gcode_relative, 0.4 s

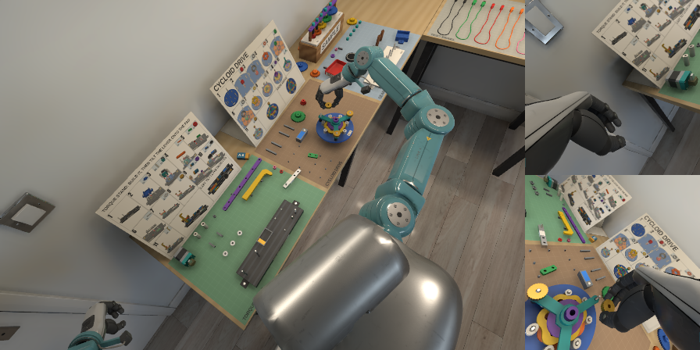R 425 -633 125, -1 0 -100, 92 40 -1, 17, tips 15 31 124, 24 63 125, 7 63 125. L 571 318 143, -1 0 -100, -95 30 1, 16, tips 15 -31 125, 24 -63 126, 7 -63 126. Base. Camera 156 47 916, 36 -33 -87, -83 -55 -13

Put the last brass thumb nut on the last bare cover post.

T1 G91 G1 X15.0 Y21.2 Z-11.2 A0.4 B0.2 C4.9 S2.7
